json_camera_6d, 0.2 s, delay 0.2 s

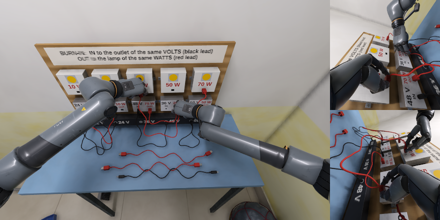R 69 9 741, -7 5 100, -93 -36 -5, 3, tips 14 34 123, 25 60 125, 6 46 63, -14 43 56. L -110 -72 649, 5 7 100, -92 40 2, 2, tips 13 -34 123, 25 -61 126, 6 -45 64, -14 -43 56. Base. Camera 725, 0 -70 -72
{"right": {"position": [0.069, 0.009, 0.741], "rotation": [-0.356, 0.932, -0.074, -0.932, -0.360, -0.046], "gripper": 0.003, "thumb": [0.014, 0.034, 0.123], "index": [0.025, 0.060, 0.125], "middle": [0.006, 0.046, 0.063], "ring": [-0.014, 0.043, 0.056]}, "left": {"position": [-0.110, -0.072, 0.649], "rotation": [0.394, 0.915, -0.083, -0.918, 0.397, 0.018], "gripper": 0.002, "thumb": [0.013, -0.034, 0.123], "index": [0.025, -0.061, 0.126], "middle": [0.006, -0.045, 0.064], "ring": [-0.014, -0.043, 0.056]}, "base": [0.000, 0.000, 0.000]}

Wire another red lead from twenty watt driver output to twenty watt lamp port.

{"right": {"position": [0.068, 0.004, 0.747], "rotation": [-0.362, 0.932, -0.020, -0.930, -0.362, -0.069], "gripper": 0.000, "thumb": [0.018, 0.047, 0.120], "index": [0.024, 0.047, 0.120], "middle": [0.006, 0.046, 0.063], "ring": [-0.014, 0.043, 0.056]}, "left": {"position": [-0.110, -0.076, 0.654], "rotation": [0.415, 0.909, -0.036, -0.907, 0.417, 0.059], "gripper": 0.000, "thumb": [0.017, -0.046, 0.120], "index": [0.024, -0.049, 0.122], "middle": [0.006, -0.045, 0.064], "ring": [-0.013, -0.042, 0.056]}, "base": [0.000, 0.000, 0.000]}
